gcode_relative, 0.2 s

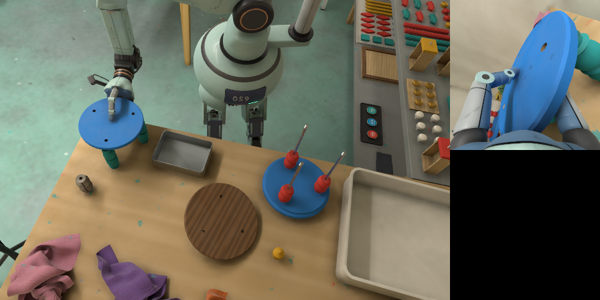R 188 -436 121, 98 -16 -8, -8 2 -100, 3, tips 0 -18 145, 5 3 145, -3 3 146. Base. Camera 828 -226 962, -51 12 -85, 13 99 6

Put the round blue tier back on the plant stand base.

G91 G1 X1.8 Y4.0 Z28.5 A0.1 B0.1 C1.7 S56.8
